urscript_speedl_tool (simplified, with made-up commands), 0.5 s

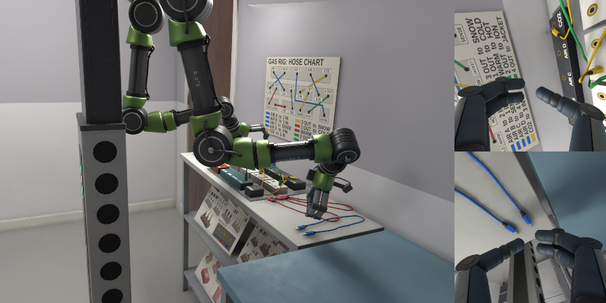R 254 423 950, -27 96 -11, -3 -12 -99, 16, tips 0 -17 129, 12 15 130, -12 16 131. L 168 311 1422, 92 36 17, -39 90 19, 16, tips 0 17 129, 12 -16 131, -12 -16 131. Base. Camera 1334, 1 24 97, 100 -3 0

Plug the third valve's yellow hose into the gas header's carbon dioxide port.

right: speedl(in_tool([-0.001, 0.000, 0.000, 0.00, 0.00, 0.00]), a=5)
right: rq_move(224)
right: set_thumb([0.000, 0.000, 0.000])
right: set_index([0.000, 0.000, 0.000])
right: set_middle([0.000, 0.000, 0.000])
left: speedl(in_tool([0.047, -0.025, 0.079, 0.01, 0.51, 0.84]), a=5)
left: rq_move(223)
left: set_thumb([0.000, 0.000, 0.000])
left: set_index([0.000, 0.000, 0.000])
left: set_middle([0.000, 0.000, 0.000])
set_base([0.000, 0.000, 0.000])
